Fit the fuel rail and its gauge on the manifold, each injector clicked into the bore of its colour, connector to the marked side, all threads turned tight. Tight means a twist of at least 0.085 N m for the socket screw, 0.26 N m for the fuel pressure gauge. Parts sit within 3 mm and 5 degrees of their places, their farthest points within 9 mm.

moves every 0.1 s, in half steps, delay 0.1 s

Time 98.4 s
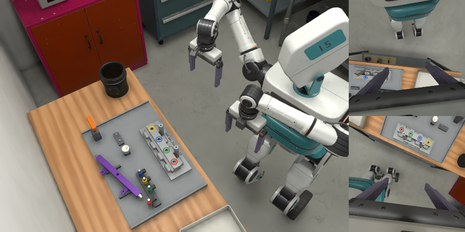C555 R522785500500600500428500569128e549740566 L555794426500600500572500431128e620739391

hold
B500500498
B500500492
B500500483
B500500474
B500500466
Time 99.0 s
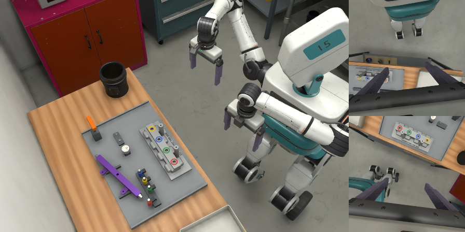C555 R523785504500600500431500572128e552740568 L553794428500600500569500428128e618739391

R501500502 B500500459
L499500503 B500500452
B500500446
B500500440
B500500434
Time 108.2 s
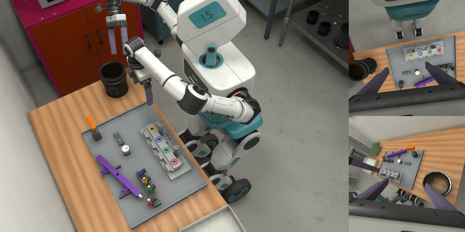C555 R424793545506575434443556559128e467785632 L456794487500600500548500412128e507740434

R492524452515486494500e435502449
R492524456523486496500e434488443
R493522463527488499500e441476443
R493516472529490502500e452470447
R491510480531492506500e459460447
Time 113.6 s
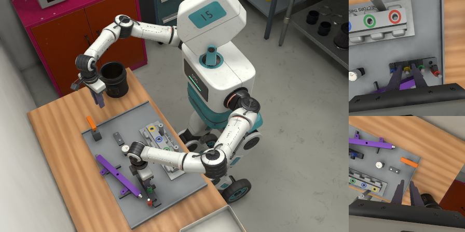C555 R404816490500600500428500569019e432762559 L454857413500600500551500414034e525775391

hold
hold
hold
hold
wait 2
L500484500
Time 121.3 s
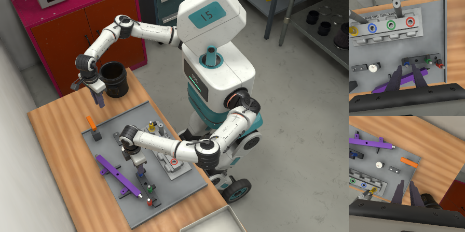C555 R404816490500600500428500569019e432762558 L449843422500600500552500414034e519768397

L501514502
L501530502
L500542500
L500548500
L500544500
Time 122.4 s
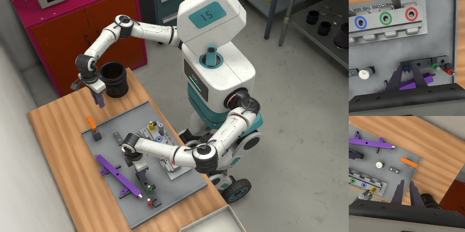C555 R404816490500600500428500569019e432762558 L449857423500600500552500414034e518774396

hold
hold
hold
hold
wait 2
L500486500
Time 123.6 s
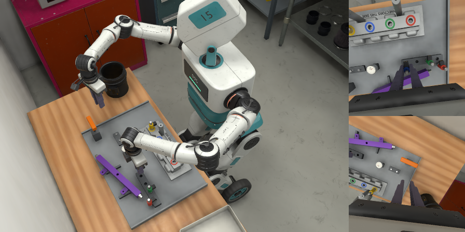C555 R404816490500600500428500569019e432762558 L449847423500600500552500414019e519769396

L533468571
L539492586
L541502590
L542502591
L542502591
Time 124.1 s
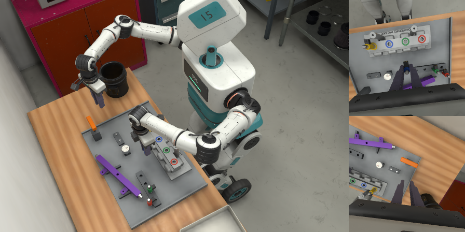C555 R404816490500600500428500569019e432762558 L458837442499600499552500414019e519762399

L541504587e480482525
L534514573e480486525
L526524554
L515528531
L505528513
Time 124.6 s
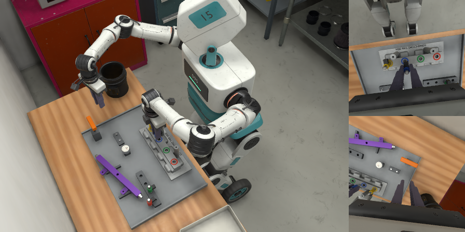C555 R404816490500600500428500569019e432762558 L468840463500600499552500414019e514759405

L502518503
hold
hold
L497508499
L497516499
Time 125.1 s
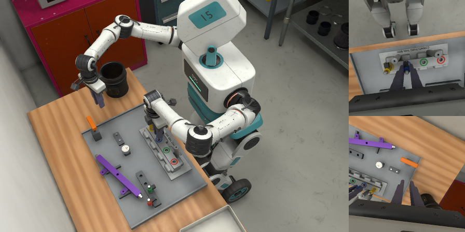C555 R404816490500600500428500569019e432762558 L469844465500600500552500414019e512760406

L500520500
L501522502
L500526500
L500526500
L499532498
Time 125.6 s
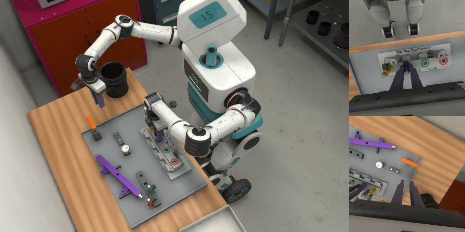C555 R404816490500600500428500569019e432762558 L468848465500600500552500414019e511762406

L499540498
hold
hold
L500536500
hold
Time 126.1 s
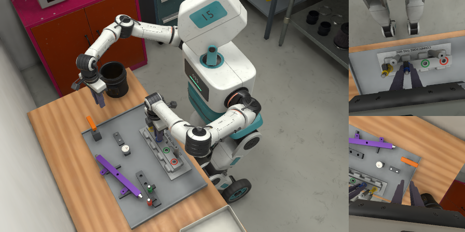C555 R404816490500600500428500569019e432762559 L468848465499600499552500414019e511763406

hold
L500526500
L500516500
L500506500
L500498500e501494502
L500496500
hold
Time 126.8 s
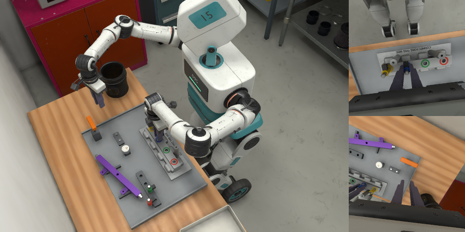C555 R404816490500600500428500569019e432762558 L468848465499600500552500414019e511762406

hold
L500496500501500497515
hold
hold
hold
hold
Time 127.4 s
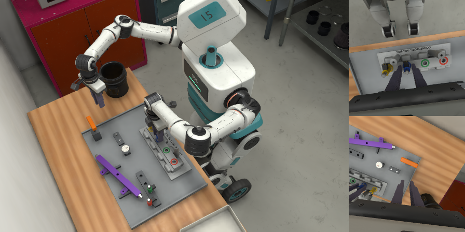C555 R404816490500600500428500569019e432762558 L468848465500600500552500414034e511762406

hold
hold
L500484500
L499464498
L497442486
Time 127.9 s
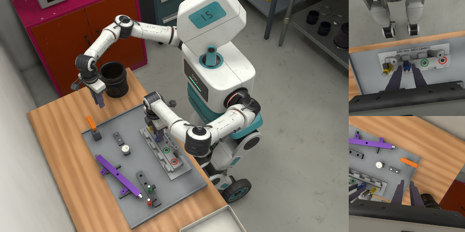C555 R404816490500600500428500569019e432762558 L468845465500600500552500414034e511761406

L496432468
L494456435
L490488407e546508459
L486504393500500500500e549516457
L486506393e546518463
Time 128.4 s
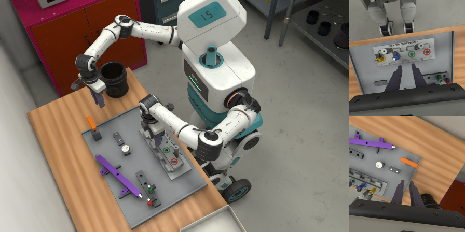C555 R404816490500600500428500569019e432762559 L466834449500600500552500414034e520759400

L487506395e540520469
L485506394e534518474
L486506393
L487506395
L488514399
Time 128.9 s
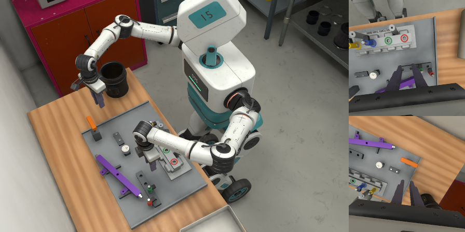C555 R404816490500600500428500569019e432762559 L462836419500600501552501414034e531764391

L490526412
L492534445
L496534477
L499522494
hold
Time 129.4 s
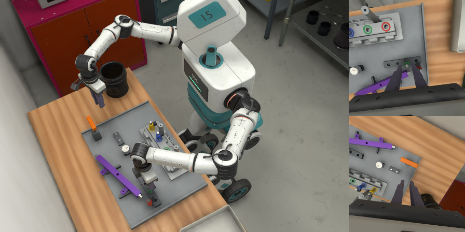C555 R404816490500600500428500569019e432762559 L460843403500600500552500414034e534770388

L499500503
hold
hold
hold
L498514501
L498530501
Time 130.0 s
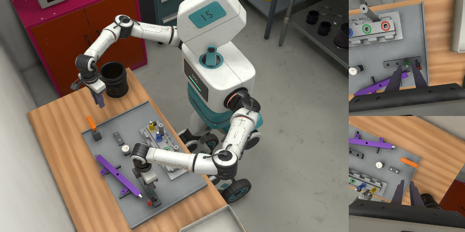C555 R404816490500600500428500569019e432762558 L460844403500600500552500414034e534771388

L500544500e499510498
L499548498
L499542498
L500534500
L500520500
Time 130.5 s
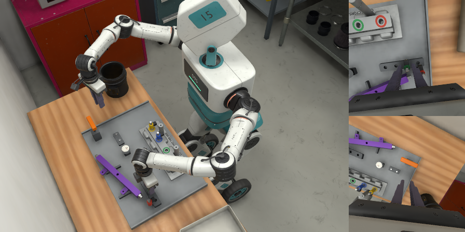C555 R404816490500600500428500569019e432762558 L460854403500600500552500414034e532774388

hold
hold
L500500500500500500475
hold
hold
hold
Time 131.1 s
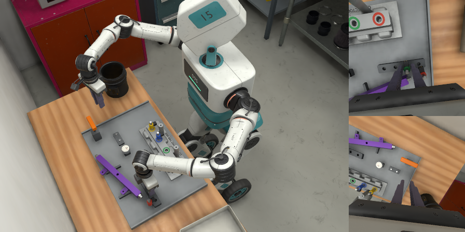C555 R404816490500600500428500569019e432762558 L460857403500600500552500414021e532775387

hold
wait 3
L500484500
L500464500
L500436500
L503416505
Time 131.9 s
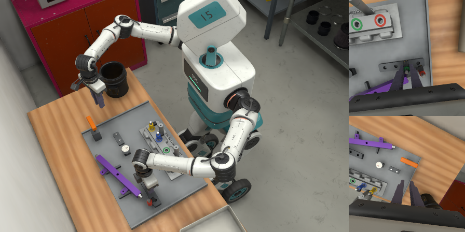C555 R404816490500600500428500569019e432762558 L460854403500600500552500414019e533774388

L512424530
L521446559e508466507
L529474580
L533494592
L535502595
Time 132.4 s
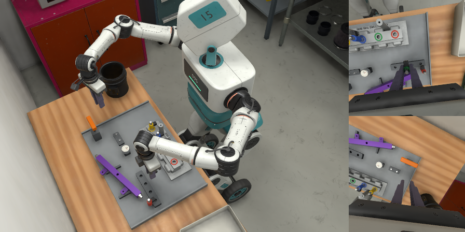C555 R404816490500600500428500569019e432762558 L464837415500600499552500414019e535766389

L536502597
L536502597e483482514
L535504595e477478520
L529512580
L522522561
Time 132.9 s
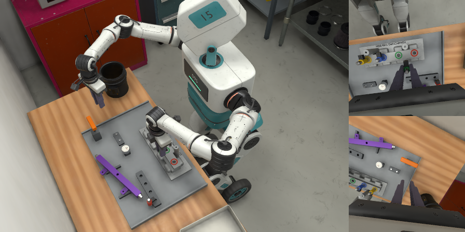C555 R404816490500600500428500569019e432762558 L474837441500600499552500414019e531761393

L513530536
L506528515
L502518503
hold
hold
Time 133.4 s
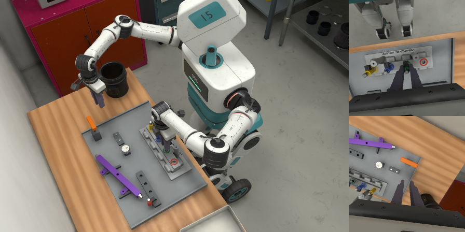C555 R404816490500600500428500569019e432762558 L477844450500600500552500414019e526762394

hold
L497506499
L496516497
L497522499
L500522500
L500522500
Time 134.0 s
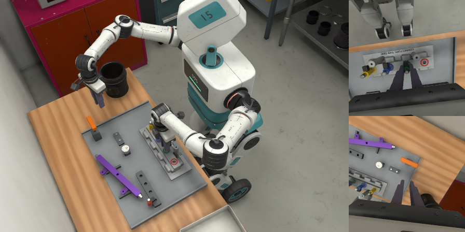C555 R404816490500600500428500569019e432762558 L477846450500600500552500414019e525764394

L500526500
L499532498
L499538498
L499540498
hold
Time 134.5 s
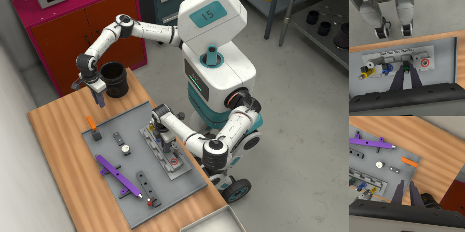C555 R404816490500600500428500569019e432762558 L477848450499600500552500414020e525765394

hold
L500536500
L500534500
L500526500
L500516500e498500501
L500506500
L500498500
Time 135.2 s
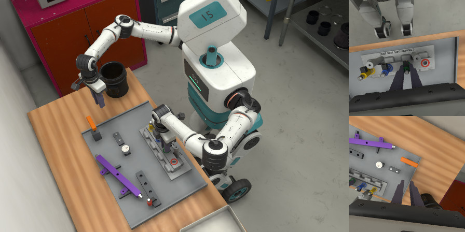C555 R404816490500600500428500569019e432762559 L477848450499600500552500414019e525765394

L500496500
hold
hold
hold
L500496500502500499515
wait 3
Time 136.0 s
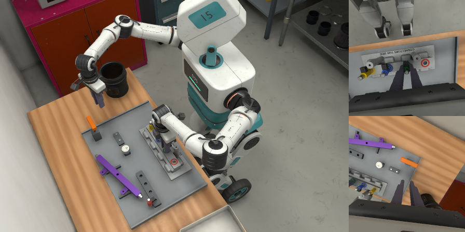C555 R404816490500600500428500569019e432762558 L477848450499600500552500414019e525764394

hold
hold
hold
hold
hold
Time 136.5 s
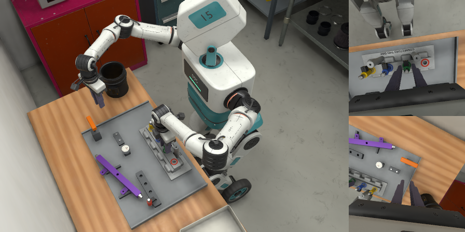C555 R404816490500600500428500569019e432762558 L477848450500600500552501414034e525764394

L500484500
L499462498
L496440484
L490432466
L483456436e531490490
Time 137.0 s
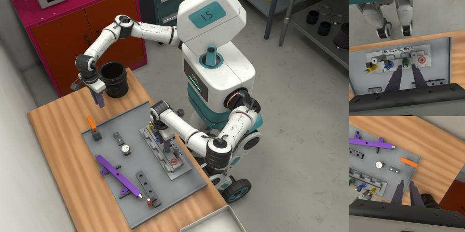C555 R404816490500600500428500569019e432762558 L476838447499600500552501414034e528762394

L476488408
L474504395
L473506394
L471506395
L471506395
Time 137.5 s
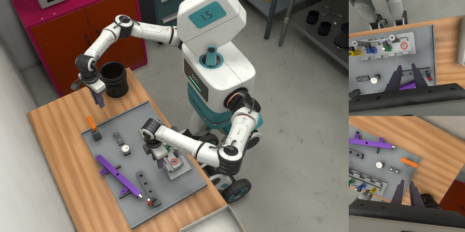C555 R404816490500600500428500569019e432762559 L469835422500600501552501414034e537764389

L472506396
L472506396e499506498
L474514400
L476524411
L483534445
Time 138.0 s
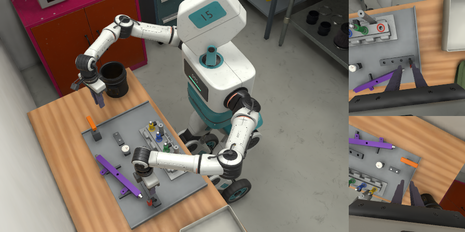C555 R404816490500600500428500569019e432762559 L462838394500600501552501414034e537768387

L492534477
L497522495
hold
hold
hold
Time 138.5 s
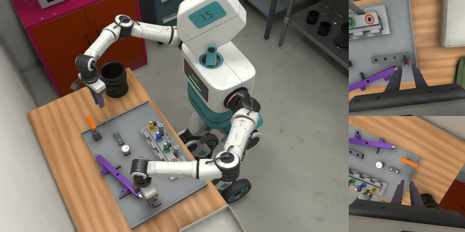C555 R404816490500600500428500569019e432762559 L460843388500600500552500414034e536772387

hold
L499510503
L498522505
L499532503
L500538500
L500542500
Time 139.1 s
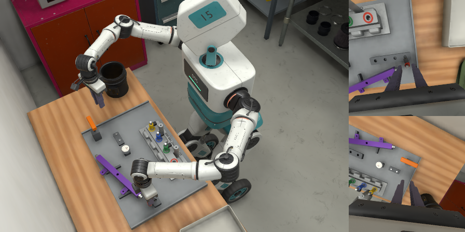C555 R404816490500600500428500569019e432762559 L460848389500600500552500414034e535774387

L500540500
L500534500
L500526500
hold
L500504500
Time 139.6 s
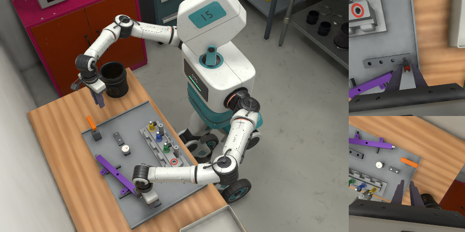C555 R404816490500600500428500569019e432762559 L460857389500600500552500414034e535778386

hold
L500500500500500500475
hold
hold
hold
hold
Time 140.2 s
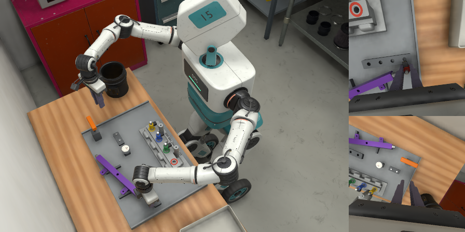C555 R404816490500600500428500569019e432762559 L460858389500600500552500414020e535778386

hold
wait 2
L500482500
L500460500
L500430500e503466505
L503410505
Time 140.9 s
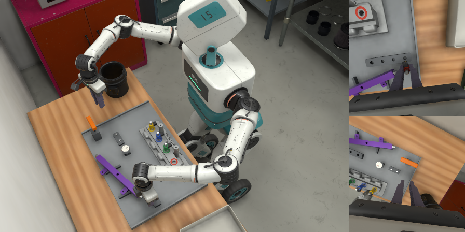C555 R404816490500600500428500569019e432762559 L460852389500600500552501414019e535777386

L517420530499504498500
L532444558499506498500
L545472578500506500500
L550492591502508499500
L552502594502508499500e523490496
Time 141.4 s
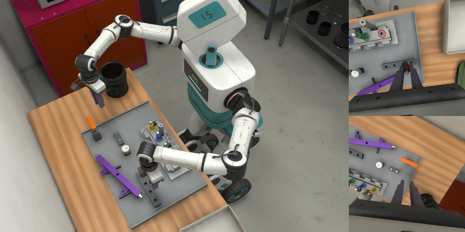C555 R404816490500600500428500569019e432762558 L468836403499600499548500412019e541768386

L553504596502508499500e518488499
L553504596502508499500e510490501
L552506594502508499500e501494502
L545512580503508498500e493494504
L535522563503506498500
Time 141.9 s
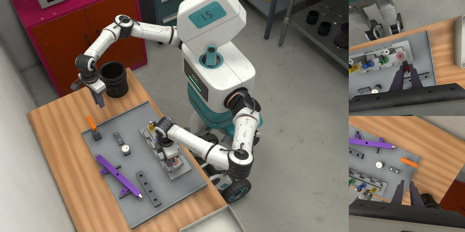C555 R404816490500600500428500569019e432762558 L482837428499600499541499409019e545766386

L520532539502504499500
L507532517
L502520503
hold
hold
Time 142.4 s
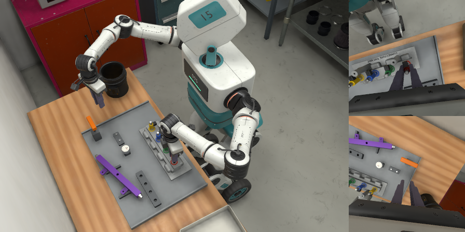C555 R404816490500600500428500569019e432762559 L486844435500600500538500408019e543767386

hold
L500508500
L500516500
L500522500
L500524500
L500524500
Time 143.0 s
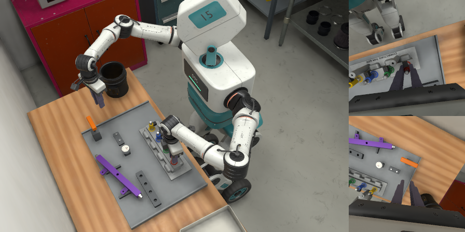C555 R404816490500600500428500569019e432762559 L486847435500600500538500408019e542768386

L500524500
L500532500
L500540500
hold
hold
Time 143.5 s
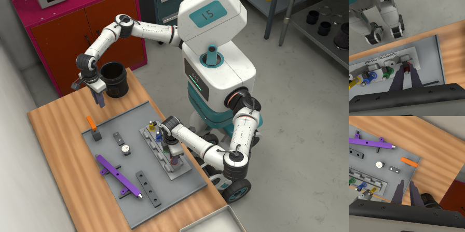C555 R404816490500600499428500569019e432762559 L486848435499600499538500408020e542769385

hold
hold
L501526502
L501516502
L501506502e497494504
L501498502
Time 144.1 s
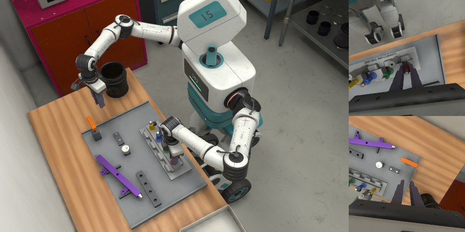C555 R404816490500600500428500569019e432762559 L486849435499600499539500408019e542769385

L501496502
hold
hold
hold
L501496502501500497515
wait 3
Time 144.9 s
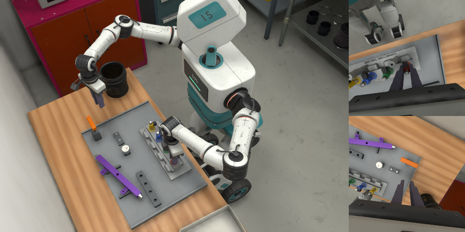C555 R404816490500600500428500569019e432762558 L486849435499600499538500408019e542768386

hold
hold
hold
hold
L500486500
